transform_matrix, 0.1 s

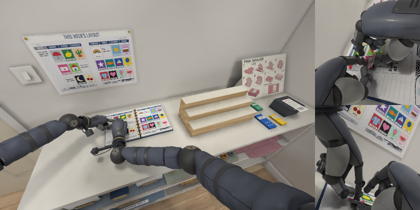R 623 151 38, 75 16 -64, 65 -10 75, 12, tips 15 28 124, 15 65 126, 6 43 73, -10 39 65, -22 39 59. L 610 215 11, 7 -7 -100, -73 68 -10, 0, tips 33 -78 94, 29 -114 120, 6 -41 64, -10 -37 59, -22 -38 54. Base. Head -9 42. Camera 130 -15 605, 73 -11 -67, -15 -99 0
right matrix: -0.062 0.654 0.754 0.623 0.982 -0.096 0.164 0.151 0.180 0.751 -0.636 0.038; gripper: 0.012; thumb: 0.015 0.028 0.124; index: 0.015 0.065 0.126; middle: 0.006 0.043 0.073; ring: -0.010 0.039 0.065; little: -0.022 0.039 0.059
left matrix: -0.683 -0.728 0.066 0.610 -0.731 0.679 -0.068 0.215 0.005 -0.095 -0.995 0.011; gripper: 0.000; thumb: 0.033 -0.078 0.094; index: 0.029 -0.114 0.120; middle: 0.006 -0.041 0.064; ring: -0.010 -0.037 0.059; little: -0.022 -0.038 0.054
base: 0.000 0.000 0.000
head: -0.155 0.735

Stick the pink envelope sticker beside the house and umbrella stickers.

right matrix: -0.064 0.659 0.749 0.612 0.982 -0.093 0.165 0.152 0.179 0.746 -0.641 0.039; gripper: 0.019; thumb: 0.014 0.020 0.125; index: 0.015 0.065 0.125; middle: 0.006 0.043 0.074; ring: -0.010 0.040 0.066; little: -0.021 0.039 0.059
left matrix: -0.674 -0.738 0.026 0.608 -0.738 0.674 -0.023 0.223 -0.001 -0.035 -0.999 -0.004; thumb: 0.032 -0.078 0.095; index: 0.022 -0.087 0.126; little: -0.022 -0.038 0.055
